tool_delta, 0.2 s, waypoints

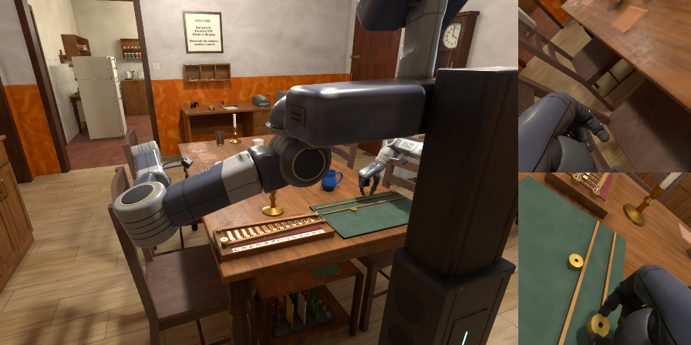R 465 553 1164, 0 100 0, -99 0 -15, 10, tips 15 30 124, 15 65 125, 7 44 67, -9 40 60, -21 39 54. L -308 443 858, 1 100 0, 19 0 -98, 18, tips 15 -24 124, 15 -70 125, 6 -43 74, -10 -40 66, -21 -39 60. Base. Camera 1375, -1 36 93, 100 1 0

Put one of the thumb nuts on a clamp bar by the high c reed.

R511519474500500503490t501513496i502487496m500500497r500501497l500500498 L500500500t500500500i500500500m500500500r500500500l500500500 B500500500
